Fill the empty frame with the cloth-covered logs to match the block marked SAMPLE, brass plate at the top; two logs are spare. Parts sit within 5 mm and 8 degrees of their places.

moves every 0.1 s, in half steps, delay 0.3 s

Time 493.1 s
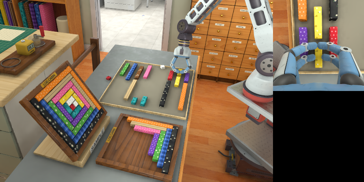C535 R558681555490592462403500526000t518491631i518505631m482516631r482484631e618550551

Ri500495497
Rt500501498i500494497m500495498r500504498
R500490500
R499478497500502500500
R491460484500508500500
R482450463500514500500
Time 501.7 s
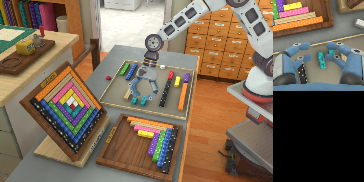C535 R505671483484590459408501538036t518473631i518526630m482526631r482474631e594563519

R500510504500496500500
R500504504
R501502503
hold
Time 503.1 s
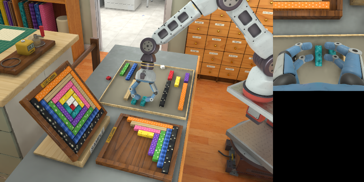C535 R506679488489590457403500525028t518478631i518522630m482522631r482478631e590567521

Rt500504500i500495501m500495500r500505500
Rt500504500i500495500m500495500r500505500
Rt500504500i500494500m500499500r500501500
Rt500504500i500494500r500501499
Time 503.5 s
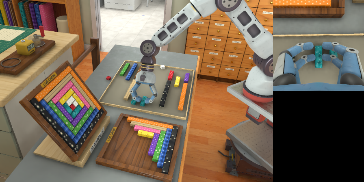C535 R506681488489590457403500526019t518481631i518516631m482516631r482484631e589567521

Rt500504500i500495500
Rt500504500i500494500
Rt500504499
Rt500504499
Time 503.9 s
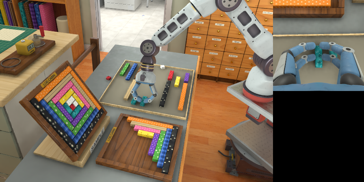C535 R506681488489590457403500526007t518486631i518509631m482516632r482484632e589567521

Rt500504500i500498499
hold
Rt500504500
Rt500500499m500498499r500502499
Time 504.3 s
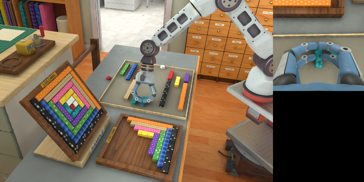C535 R506681488489590457403500526000t518491630i518505631m482516631r482484631e589567521

Rt500501498i500495497m500495497r500504497
hold
R500494500r500505498
R500482500502500501500m500496498r500505498
R500466488
R499454472
R500454445500502500500
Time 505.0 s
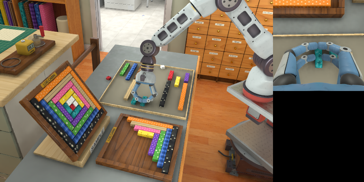C535 R506680488489590457403500526000t518492630i518504631m482516631r482484631e589567521

R501464419
R500476397
R500486393500502500500
R501496391t500501499i500497498
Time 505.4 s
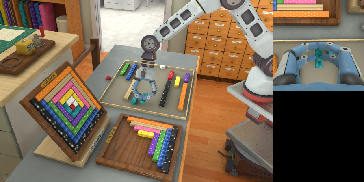C535 R506672482488590458403500526000t518492630i518504631m482516631r482484631e592564519

R501498391
R499502390
R499500390499502502500
R501502391
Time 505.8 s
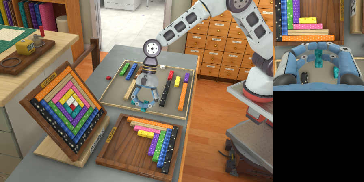C535 R507669461488590459404500527000t518492630i518504631m482516631r482484631e593565509

R501504391498504499500t500501499
R500510400
R501512411i500498498
R501514436499500502500
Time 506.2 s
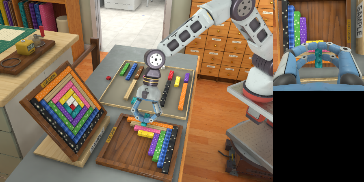C535 R507669439488590459404500528000t518491630i518504630m482516631r482484631e592569498

R500514463
R499512486
R499506493
hold
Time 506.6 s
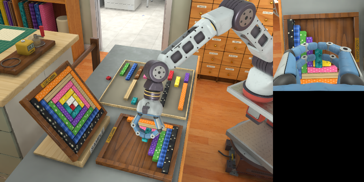C535 R507672421488590459404500529000t518491630i518504630m482516631r482484631e591576488

hold
hold
hold
hold
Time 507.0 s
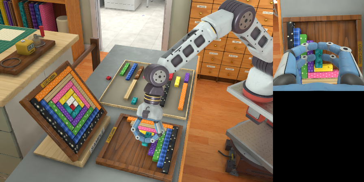C535 R507673418487590459404500529000t518491630i518504630m482516631r482484631e590577487

hold
R504508500
R507516499499498502500
R507520499
R504518500
R504514500
R504510502
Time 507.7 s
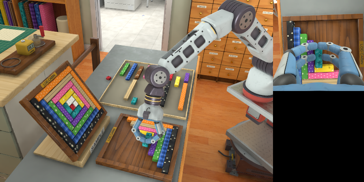C535 R508675418487590458404500529000t518491630i518504630m482516631r482484631e590577487

R505504503
R507502504
hold
R504502502
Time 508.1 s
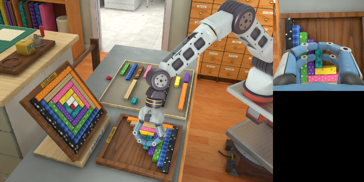C535 R509678418487590458404499529000t518491630i518504630m482516631r482484631e590577487

R502502501m500495498
hold
hold
hold
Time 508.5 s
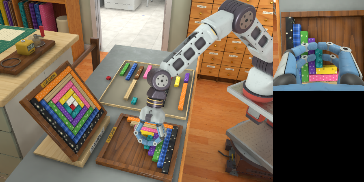C535 R510678419487590458404499528000t518491630i518504630m482516631r482485631e590577487

hold
Ri500497499
hold
Rt500498500i500502500m500497498r500501499
R501502503t500489503i500513501m500504499r500495500
R501500503t500484501i500521500m500509499r500490500
R502496501t500486500i500519500m500510500r500489500
R500488500498500499500t500492499m500507500r500490500
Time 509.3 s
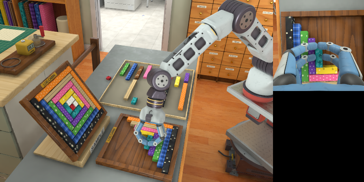C535 R510678419487590458404499528004t518488631i518507630m482517631r482484630e590577487

R501478503m500503500r500495500
R503468524500504500500r500499500
R507462550500508500500
R511466579500514500500
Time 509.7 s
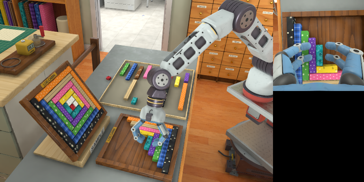C535 R510677419487590457404500528035t518474631i518525630m482526631r482474630e591576487

R515476597501518498500
R518486608501520498500
R518494613500520500500
R518498613500520500500
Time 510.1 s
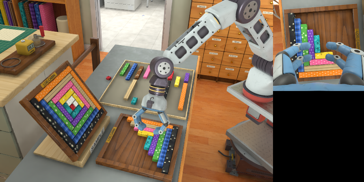C535 R511670431484590458406500535037t518473631i518526630m482526631r482473630e595569493

R518500613501518498500
R518502613501518498500
R518500613503520499500
R518500613503520499500
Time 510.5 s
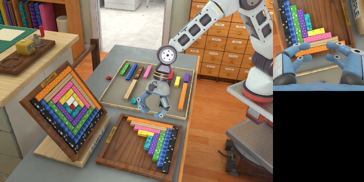C535 R515669456479590461413501549037t518473631i518526630m482526631r482473630e602559507

R518500613502520501500
R518502613500520500500
R519500611501520498500
R519500611501520498500
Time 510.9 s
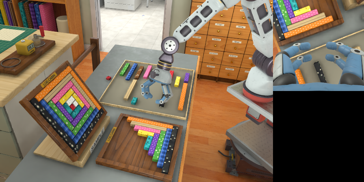C535 R518669477474590464420500559037t518473631i518526630m482526631r482473630e606554514

R521500612503520499500
R519502611502520501500
R519502611500520500500
R518502613501520498500
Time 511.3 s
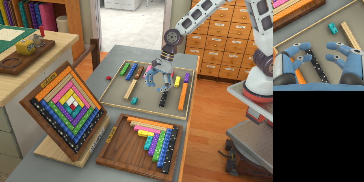C535 R521669500469590468429501570037t518473631i518526630m482526631r482473630e611551523

R518500613501520498500
R517500610503520499500
R519500611502520501500
R519500611502520501500
